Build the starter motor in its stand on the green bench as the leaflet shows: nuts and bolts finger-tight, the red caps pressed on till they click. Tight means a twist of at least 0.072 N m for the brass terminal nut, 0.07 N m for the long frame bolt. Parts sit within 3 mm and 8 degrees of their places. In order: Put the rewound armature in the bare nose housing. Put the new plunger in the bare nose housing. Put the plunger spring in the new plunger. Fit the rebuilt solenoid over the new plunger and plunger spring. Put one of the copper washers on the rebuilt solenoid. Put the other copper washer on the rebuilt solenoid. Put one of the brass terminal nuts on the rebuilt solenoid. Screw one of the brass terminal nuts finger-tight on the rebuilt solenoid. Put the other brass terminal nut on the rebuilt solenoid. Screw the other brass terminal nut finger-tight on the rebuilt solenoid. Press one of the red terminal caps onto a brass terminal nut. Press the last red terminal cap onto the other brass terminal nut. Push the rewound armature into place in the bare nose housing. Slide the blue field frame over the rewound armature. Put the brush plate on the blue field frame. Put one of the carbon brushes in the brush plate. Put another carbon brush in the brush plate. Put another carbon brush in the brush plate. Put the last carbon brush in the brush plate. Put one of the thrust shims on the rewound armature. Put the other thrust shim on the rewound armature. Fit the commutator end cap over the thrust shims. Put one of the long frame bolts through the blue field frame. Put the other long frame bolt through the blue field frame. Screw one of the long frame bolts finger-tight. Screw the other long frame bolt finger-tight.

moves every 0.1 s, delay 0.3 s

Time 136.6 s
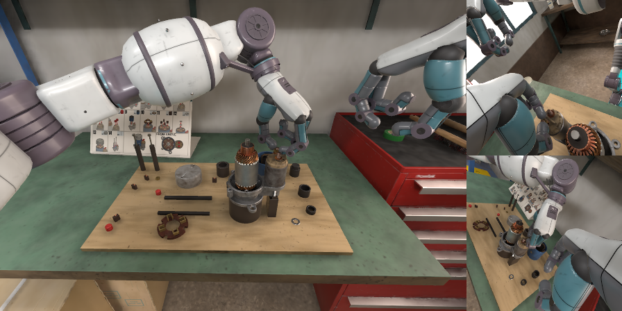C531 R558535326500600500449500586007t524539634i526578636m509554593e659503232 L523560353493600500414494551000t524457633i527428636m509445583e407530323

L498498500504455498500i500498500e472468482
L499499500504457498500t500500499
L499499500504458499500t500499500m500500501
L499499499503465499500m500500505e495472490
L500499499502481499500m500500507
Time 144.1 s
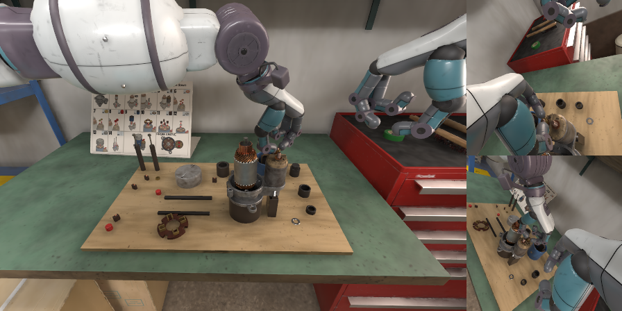C531 R558535326500600500449500586007t524539634i526578636m509554593e659503233 L522561353493600500418494444000t524456633i527427636m508446593e392510313

L502502500496544501500t501494496i502508496m500501496
L502502500496545501500t501493496i502508496e529529518
L502502499496546501500i502509496m500500496
L501502498496546501500t501492496m500500496e541518517
L501502498497536501500m500500496
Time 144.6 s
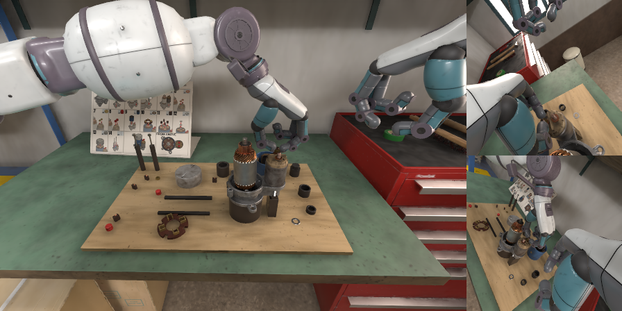C531 R558535326500600500449500586007t524539634i526578636m509554593e659503233 L523560353493600500401493509000t524456633i527428635m509446590e399524319

L501502499498519501500m500500496
hold
Lm500500496
hold
L500502499500500501500
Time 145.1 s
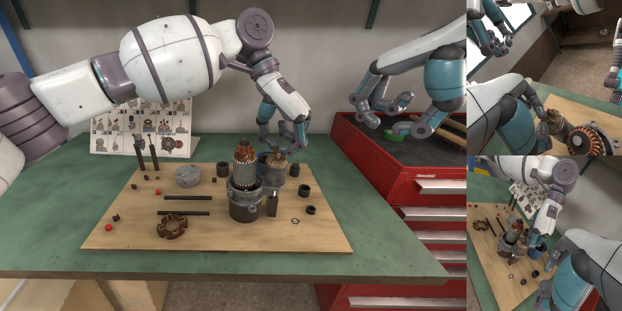C531 R558535326500600500449500586007t524539634i526578636m509554593e659503232 L524560353494600500421495562000t524456633i528429635m509446584e412530324

L499502499500499501500t501496498i500504498
L499501499500498501500t500499500i500500501m500500502
L499501500501488501500t500501500i500499500
L499501501502474500500e474491491
L498501501503462500500t500502500i500498500
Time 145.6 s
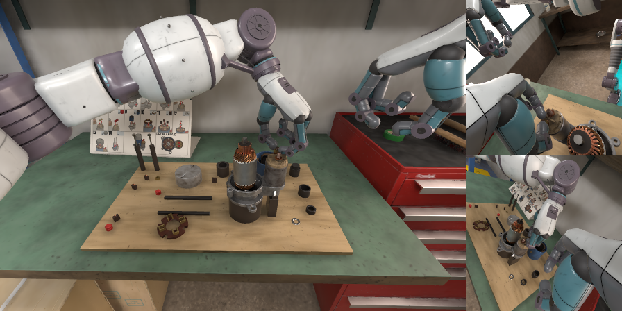C531 R558535326500600500449500586007t524539634i526578636m509554593e659503233 L524560353494600500421495561000t524456633i528429635m509447580e412530324

L497500500503456499500i500498500e460479482
L497500500504454499500t501502500i500497500
L498499500504455499500e471469481
L499499500504456498500t501500500
L499499500504457498500t500499500e488464484
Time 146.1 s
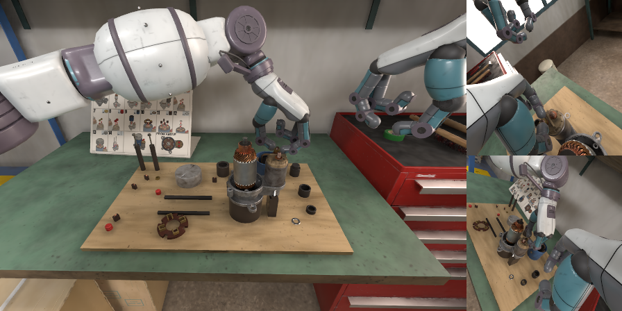C531 R559535326500600500449500586007t524539634i526578636m509554593e660503233 L523561353492600499401492511001t523458633i528427635m509446582e397521318

L499499500503463499500t499500500i499500500m500500504
L500498499502478499500m500500507
L500499500t500501500m500499508
Lm500499506
hold
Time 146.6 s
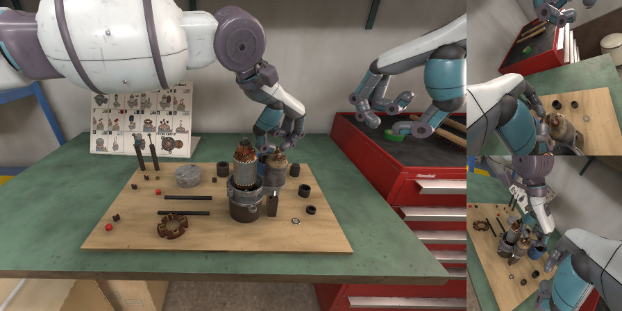C531 R558535326500600500449500586007t524539634i526578636m509554593e659503233 L522561353493600499417493444002t524459633i527425635m509447585e392507312

Lt500498500i500502500m500500502
L500500499501501500500t500495500i500505500
L500500500500507500500e499501500
L501501500498521500500t500496500i500505500
L501501501497535501500t500501500i500501499
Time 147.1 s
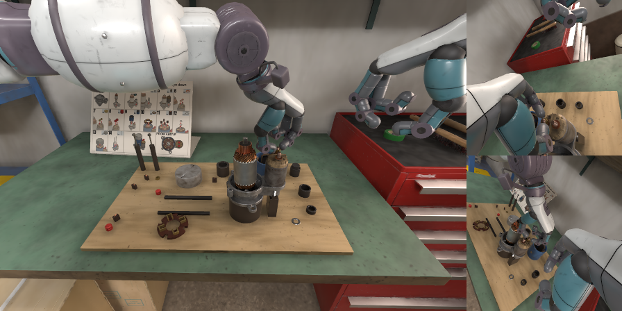C531 R558535326500600500449500586007t524539634i526578636m509554593e659503233 L522561353493600500419494442002t524458633i527426635m509446592e392507312

L501502501497542500500t501498498i501504497m500500499
L501502501497543500500t501495497i501507496m500501496
Re500500500 L501502499496544500500t501494497e524530517
L501502499496545501500t501493497i502508497m500500496
L502502499496546501500t501492497m500500496
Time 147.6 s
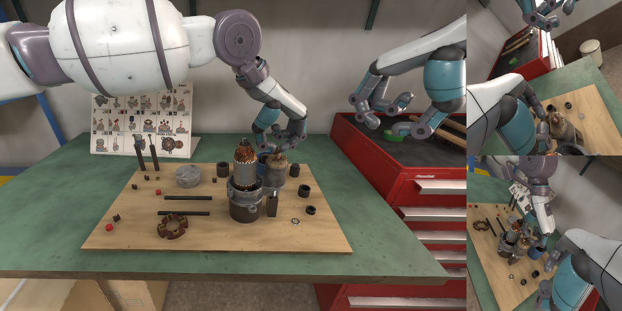C531 R558535326500600500449500586007t524539634i526578636m509554593e659503233 L523561353493600500401493487000t524456633i527428635m509446592e395520317

L502502499497542501500m500500496e541514516
L501502499498527501500i501508496m500500496
hold
Lm500500496
hold
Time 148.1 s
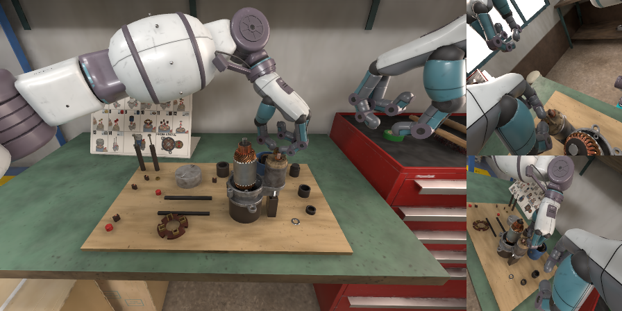C531 R558535326500600500449500586007t524539634i526578636m509554593e659503232 L523560353494600501419495559000t524456633i528429636m509447585e411529324

Lt501494497i501506497
L500502500500498501500t500498499i500502499m500500501
L499502500500493501500t500501500i500499500m500500503
L499501500501479500500
L498501501502466500500t500501500i500498500m500500501e468487488
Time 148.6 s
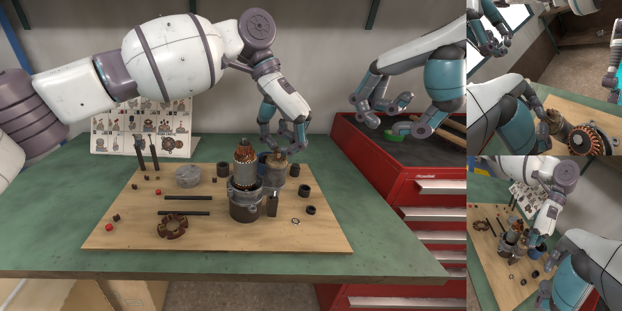C531 R558535326500600500449500586007t524539634i526578636m509554593e659503233 L524560353494600500422495562000t524456633i527429636m509447581e412529324

L497500501503458500500t500502500i500498500
L497500500504455499500t500503500i499497500
L498500500504455499500t500502500e468469480
L499499500504456498500i500498500
L499498500504457498500
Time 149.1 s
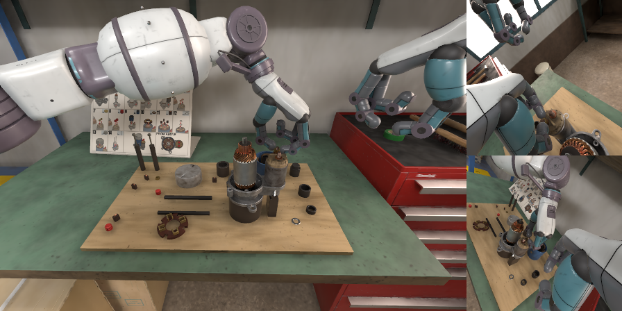C531 R558535326500600500449500586007t524539634i526578636m509554593e659503233 L523561353492600499402492518001t523458633i527426635m509447583e398522319

L499499499503459498500m500500503e493464485
L499499500503471499500t501499500m500500506
L500499500m500499507
L500500500501497500500m500499506
Li499500500
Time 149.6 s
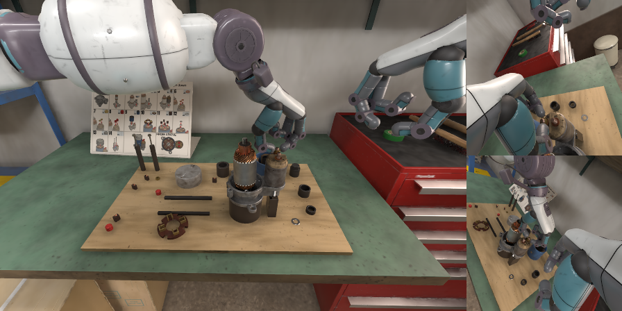C531 R558535327500600500449500586007t524539634i526578636m509554593e659504233 L522561353493600499416494447004t523460633i527424635m509447585e392505311

Li499501500m500500502
L500500500500501500500t500496500i500504500
L500500500500503500500i501505500
L500500500499514500500t500496500i501505500
L501501500498529500500t500497500i501505500
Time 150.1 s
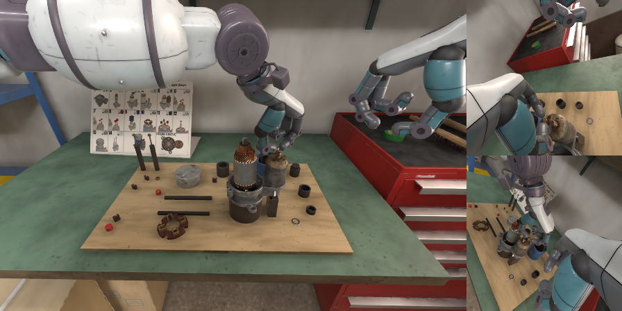C531 R558535326500600500449500586007t524539634i526578636m509554593e659503233 L522561353493600500419494442003t524459633i526424635m509446592e392504311

L501502501497539501500t500500499i500502498
L501502501497542501500t501497498i501505497m500500497e512533515
L501502500496543500500t501493496i501508495m500501496
L501502499496545500500
L502502499496546501500t501492496m500500496e537525519
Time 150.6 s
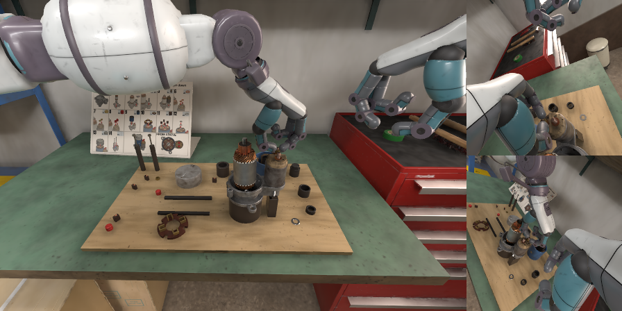C531 R558535326500600500449500586007t524539634i526578636m509554593e660503233 L523561353493600500402493480000t524456633i527428636m509446592e394516316

L502502499496546501500m500500496
L502502499497535501500m500500496
L501502499498517501500m500500496
hold
Lm500500496
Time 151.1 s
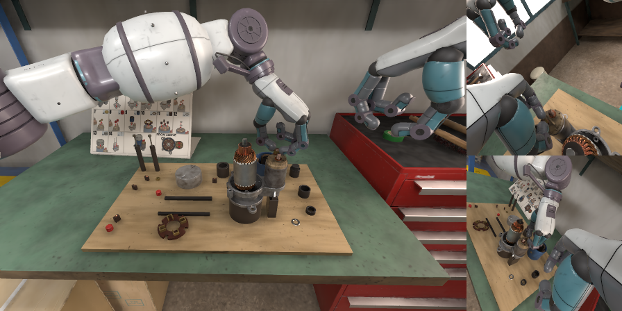C531 R558536327500600500449500586007t524539634i526578636m509554593e659504233 L523561353494600500417495555000t524456633i527428635m509446586e410529324

L499501499500500501500t501492497m500499497
L499502499500499501500t501496499i501504499m500500499
L500502500500497501500t500501500i500501500m500500502
L499502500501487500500i500499500e486492495
L498501500502472500500t500501500
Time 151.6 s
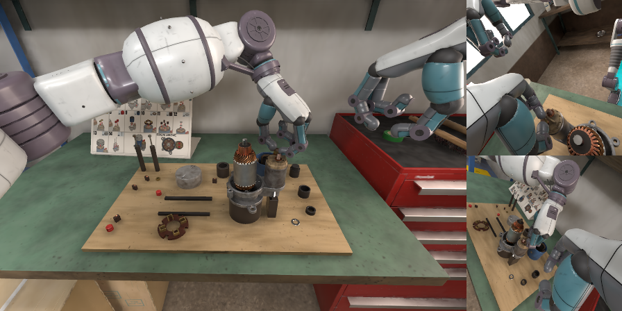C531 R558536327500600500449500586007t524539634i526578636m509554593e659504233 L524561353494600500422495562000t524456633i527428635m509446580e412529325

L497500500503461500500t500501500i500498500
L497500501503456499500t500502500i499498500e462479482
L498500501503454499500t500501500i499498500
L498500501504455499500
L499498500504457499500i500499500e481462481
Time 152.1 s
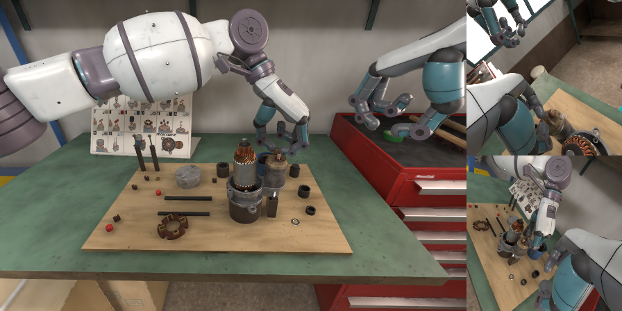C531 R559536327500600500449500586007t524539634i526578636m509554593e660504233 L523562353492600500404492526001t524458633i527427635m509446582e400523320

L499499499504458498500
L499498499503464498500m500500504
L499500499502478499500m500500507
Lm500500508e500490496
hold
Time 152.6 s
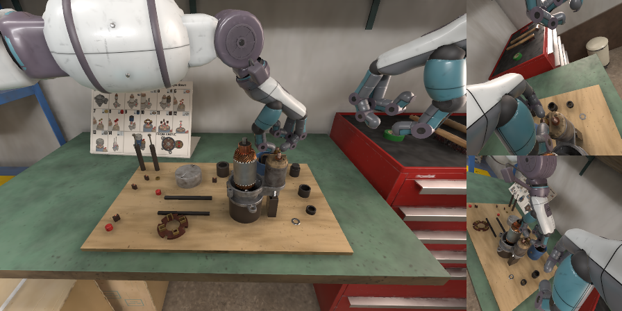C531 R559535327500600500449500586007t524539634i526578636m509554593e659504233 L522561354493600499413493452003t524459633i527425635m509446583e392505311

Lm500499503
L500499500t500498500i500502500m499499502
L500499500501502500500t500495500i500505500
L500500500500507500500m500500501
L501501500499521500500t500496500i500505500
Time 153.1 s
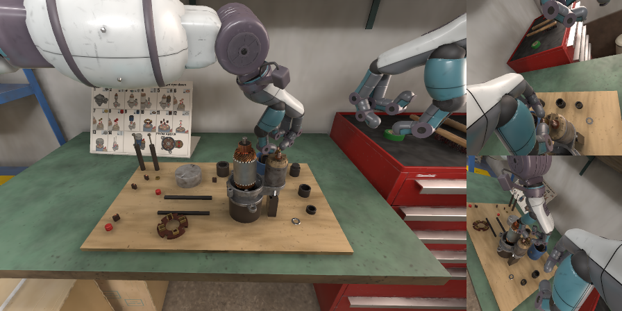C531 R558535326500600500449500586007t524539634i526578636m509554593e659503232 L522561353493600499419494441003t524459633i527425635m509446592e392503310

L501502501498533500500t500501500i500501499
L501502501497539500500t501498498i501504497m500500499e507533514
L501502501496541501500t501495497i501506496m500501496
L502501500496543501500t501494497
L502502499496545501500t501493497i501507497m500500496e531529519
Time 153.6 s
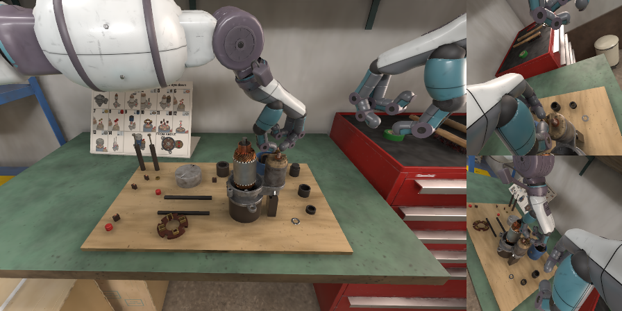C531 R558535326500600500449500586007t524539634i526578636m509554593e659503233 L523560353493600501405494471000t524456633i527428636m509446593e393513314

L502502499496546500500m500500496
L502502499496544501500t501492497i501508497m500500496e542516517
L501502499497530501500t501492496m500500496
L501502499499513501500
Lm500500496
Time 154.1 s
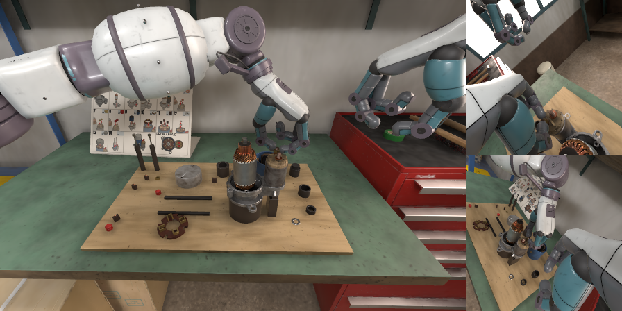C531 R558535326500600500449500586007t524539634i526578636m509554593e659503233 L523561353494600501411495546000t524456633i527428635m509446587e408527323

hold
Lt501493497i501506497
L499502499500499501500t500497499i500502499m500500501
L499502499500496501500t500501500i500499500m500500502
L499502500501483501500m500500502
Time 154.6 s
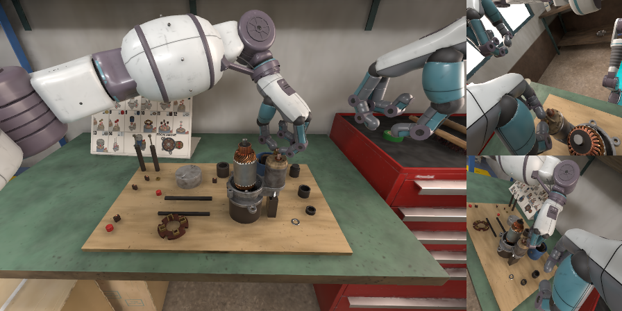C531 R558536327500600500449500586007t524539634i526578636m509554593e660504233 L524561353494600500421495562000t524456633i527428635m509446581e412528324

L498501501502468500500t501501500i500499500e469488489
L497500501503458500500t501502500i500498500
L497500500504455499500t500503500i499497500e463475481
L498500500504455499500t500502500
L498499500504455498500i500498500e474464479
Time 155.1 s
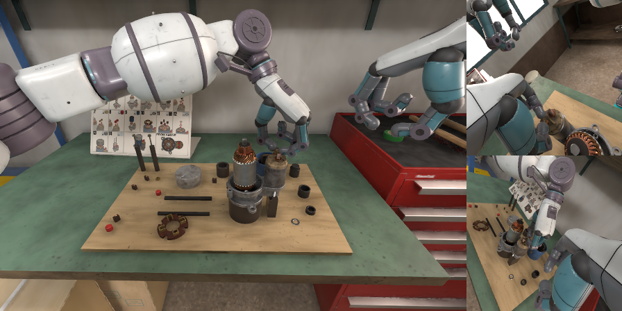C531 R559536327500600500449500586007t524539634i526578636m509554593e659504233 L523561353493600500407493536000t524457633i527427635m509446583e402523320

L498499500503457498500
L499498499504459498500m500500502e493460483
L500499500503468499500m500500506
L500499500502483499500m500500507
Lm500499506
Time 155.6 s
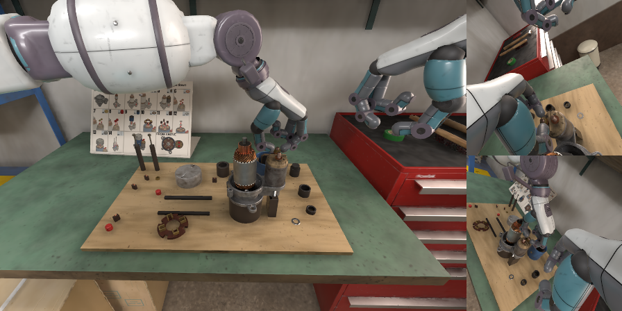C531 R559535326500600500449500586007t524539634i526578636m509554593e659503233 L522561354493600499408493461004t524459633i527424635m509446583e392506312

Lm500499504
hold
hold
L501499499m500500501
L501499499
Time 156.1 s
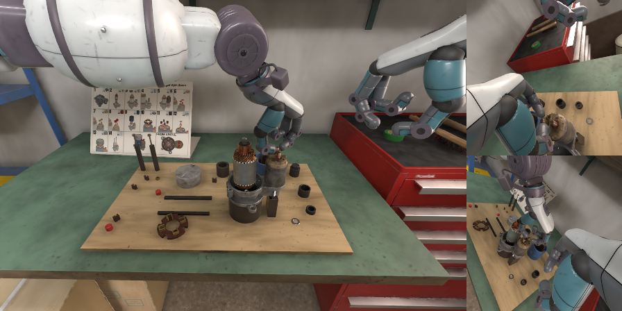C531 R558535326500600500449500586007t524539634i526578636m509554593e659503232 L522561354494600499419495441004t524459633i527424635m509446592e392502310

hold
hold
L500499500500501500500t500498500i500501500
L500499500500505500500t500495500i500505500
L500500500499518500500
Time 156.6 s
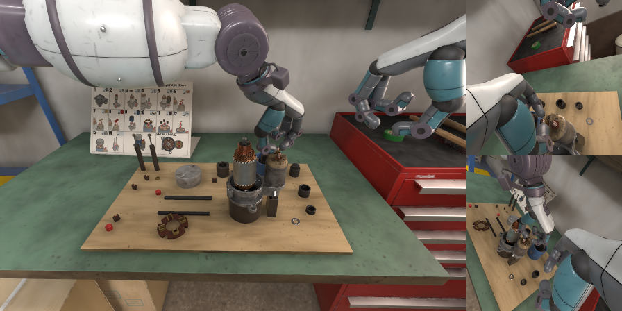C531 R558535326500600500449500586007t524539634i526578636m509554593e659503233 L522561353494600500419495442004t524459633i527424635m509446593e392502310

L501501500498531501500t500496500i500505500e501526510
L501503501497538501500t500497500i500500499
L501502501497541500500t501500499i501503498m500500499
L501502500496543500500t501496497i501505497m500500496e519535518
L502502500496545501500t501493496i501508497
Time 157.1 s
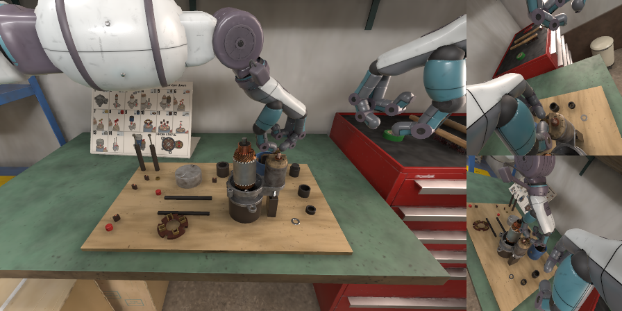C531 R558535326500600500449500586007t524539634i526578636m509554593e659503233 L523560353493600501404493475000t524455634i527427636m509446593e393510313

L503502499496546501500i501508497m500500496e538524520
L502502499496545501500m500500496
L502502499497533501500m500500496
L501502499498516501500m500500496
Lm500500496
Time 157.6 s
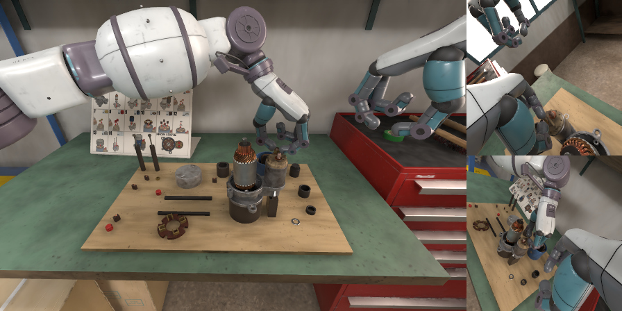C531 R558535326500600500449500586007t524539634i526578636m509554593e659503233 L523560353494600501414494550000t524456633i527428635m509445587e407525322

hold
Lm500500497
L500502499500499501500t501497499i501503499m500500499
L500502499500497501500t500501500i500499500m500500502
L499502500501486500500e486492495
